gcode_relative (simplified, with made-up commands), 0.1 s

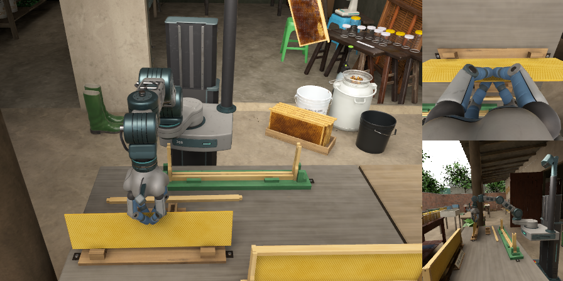R 724 -12 146, 4 1 -100, -63 -77 -3, 4, tips 0 -11 157, 11 0 156, 0 12 157, -12 0 157. Base. Camera 1404 183 833, -84 -5 -54, -7 100 2

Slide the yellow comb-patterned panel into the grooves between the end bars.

G91 G1 X0.1 Y1.4 Z4.5 A0.0 B0.6 C0.0 S0.0
